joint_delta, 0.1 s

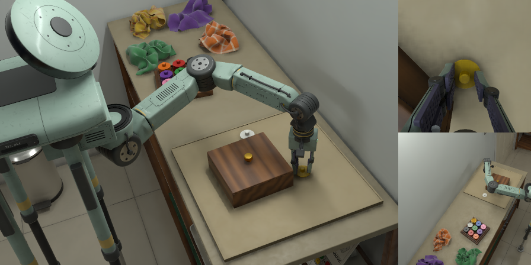R joints -26 103 93 87 -103 -88 -116, 768 -168 42, 0 0 -100, 83 -56 0, 30. Torso joints 618. Base. Camera 201 -1272 1290, 16 74 -65, 94 -31 -12

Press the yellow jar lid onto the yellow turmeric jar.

R500500500500500500500470 B500500500
